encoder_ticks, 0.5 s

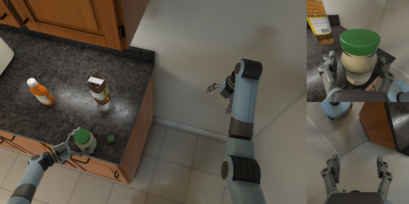R joints 57 -10 55 5 -111 -142, 621 -102 1213, 0 18 -98, 46 87 16, 95. L joints -12 38 56 142 -60 -125, 379 439 970, 76 -59 -26, -61 -79 0, 104. Torso joints 704. Camera 122 27 2039, 45 13 -88, 28 -96 0
2692,1930,2678,2104,786,431,95,1915,2477,2687,3668,1369,630,104,704

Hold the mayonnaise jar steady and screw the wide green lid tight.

2693,1931,2678,2104,786,431,95,1933,2464,2675,3652,1369,631,104,704
